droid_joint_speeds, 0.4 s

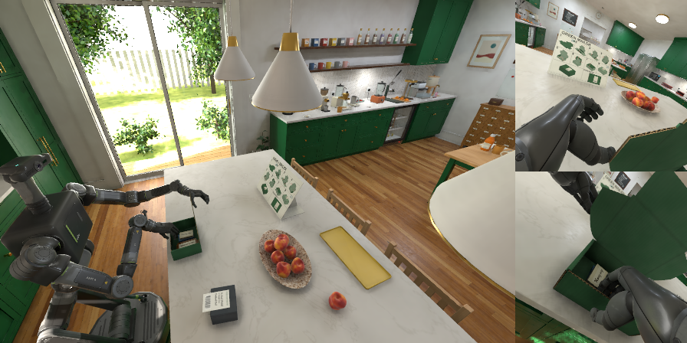R joints 36 6 -55 111 -4 -100 54, 444 17 54, 14 0 -99, 99 0 14, 28, tips 15 25 124, 21 68 125, 4 68 126, -12 69 121, -28 71 109. L joints 43 27 -25 71 79 -42 26, 653 149 132, 16 -87 -46, -99 -13 -10, 63, tips 15 -8 124, 21 -86 125, 4 -85 126, -12 -86 122, -27 -89 109. Torso joints 380. Base. Camera 613 -997 1042, 30 80 -53, 93 -36 -1

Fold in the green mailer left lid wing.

[0.00, 0.00, 0.00, 0.00, 0.00, 0.00, 0.00, 0.81, 0.000, 0.015, 0.000, 0.000, -0.010, 0.000, 0.000, -0.014, 0.000, 0.000, -0.010, 0.000, 0.002, -0.013, 0.000, 0.00, 0.00, 0.00, 0.00, 0.00, 0.00, 0.00, 0.34, 0.000, 0.000, 0.000, 0.000, 0.000, 0.000, 0.000, 0.000, 0.000, 0.000, 0.000, 0.000, 0.000, 0.000, 0.000, 0.000, 0.000, 0.000, 0.000]
